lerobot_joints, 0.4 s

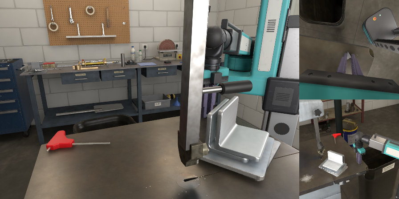R joints -84 97 95 0 -97 -55, 112 607 1016, 0 0 -100, -65 -76 0, 17. Torso joints 692. Camera -24 1331 1311, 43 -84 -32, -89 -45 -1
{"j1.pos": -84.2, "j2.pos": 96.8, "j3.pos": 95.3, "j4.pos": -0.2, "j5.pos": -96.9, "j6.pos": -55.3, "grip.pos": 13, "t1.pos": 691.8}

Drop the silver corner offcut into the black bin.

{"j1.pos": -83.8, "j2.pos": 98.9, "j3.pos": 97.8, "j4.pos": -0.2, "j5.pos": -99.0, "j6.pos": -55.8, "grip.pos": 0, "t1.pos": 691.8}
